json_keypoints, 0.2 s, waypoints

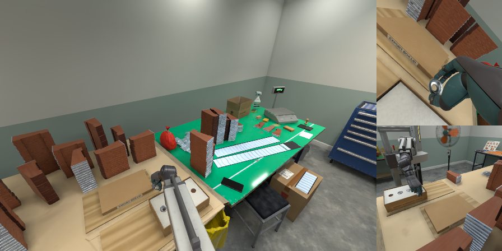R 618 -207 117, 2 1 -100, 100 -2 2, 35, tips 16 20 122, 24 70 123, 6 69 123, -8 28 65, -17 31 57. Base. Camera 19 106 904, 63 -62 -48, -70 -71 0
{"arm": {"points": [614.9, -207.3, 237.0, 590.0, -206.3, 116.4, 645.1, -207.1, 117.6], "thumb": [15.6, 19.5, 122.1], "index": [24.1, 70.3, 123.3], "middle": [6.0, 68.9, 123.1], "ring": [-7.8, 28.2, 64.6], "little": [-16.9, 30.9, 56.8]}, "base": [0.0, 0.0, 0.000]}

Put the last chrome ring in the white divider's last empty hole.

{"arm": {"points": [537.1, -283.7, 234.7, 519.0, -282.2, 114.4, 559.7, -285.1, 115.1], "thumb": [17.0, 32.2, 119.2], "index": [23.1, 63.1, 122.3], "middle": [6.0, 63.2, 121.2], "ring": [-8.0, 28.0, 63.6], "little": [-16.3, 31.0, 57.6]}, "base": [0.6, 0.0, 0.000]}
